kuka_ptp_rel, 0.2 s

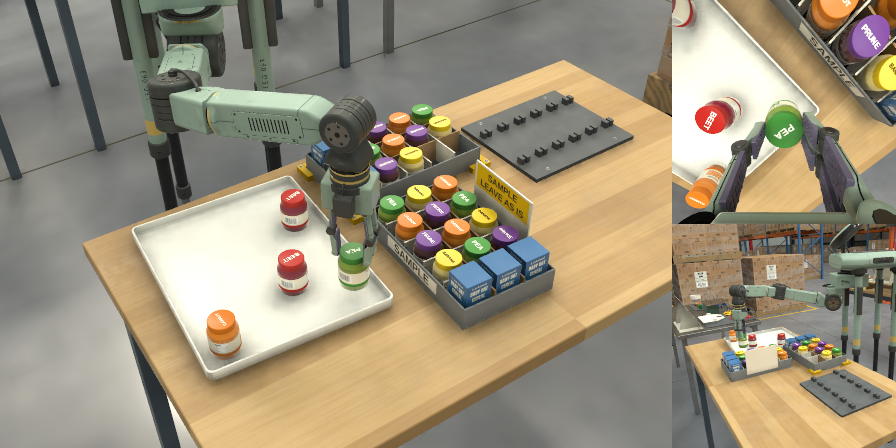R joints 9 103 -86 62 -80 99 -100, 810 253 123, 0 0 -100, 42 91 0, 46. Torso joints 604. Base. Camera 1828 131 1009, -77 7 -63, 13 99 -4

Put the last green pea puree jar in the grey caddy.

PTP_REL {A1 -0.93, A2 2.65, A3 1.59, A4 -0.09, A5 1.77, A6 2.56, A7 1.35}
GRIP(37.9)
